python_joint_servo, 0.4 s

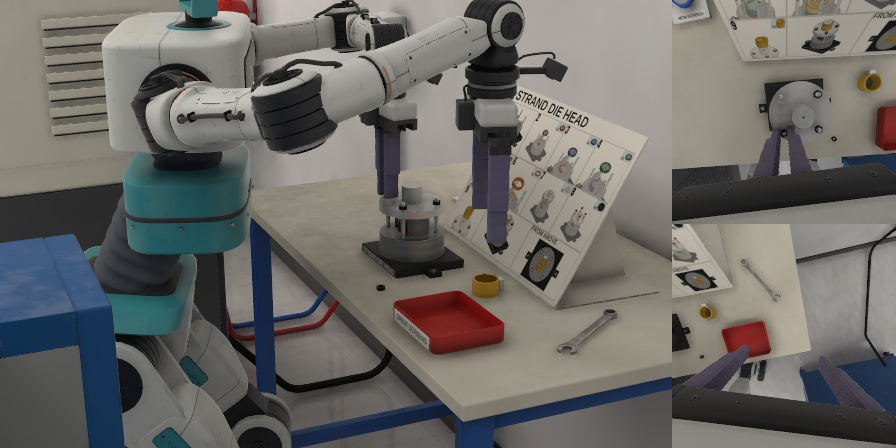R joints 109 57 -92 89 -80 104 -146, 479 -345 225, 0 0 -100, 0 -100 0, 128. L joints 93 35 -86 118 94 -94 107, 372 109 126, 0 0 -100, 41 -91 0, 14. Torso joints 285. Base. Camera 255 -1767 706, 1 95 -32, 100 -2 -2
right.servo_j([1.899, 0.992, -1.604, 1.561, -1.391, 1.812, -2.554])
right.gripper.move(0.128)
left.servo_j([1.617, 0.609, -1.503, 2.051, 1.648, -1.641, 1.864])
left.gripper.move(0.014)
torso.move(0.285)
base.move(0.000, 0.000, 0.000)

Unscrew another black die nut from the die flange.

left.servo_j([1.627, 0.610, -1.513, 2.048, 1.657, -1.633, 2.786])
left.gripper.move(0.000)
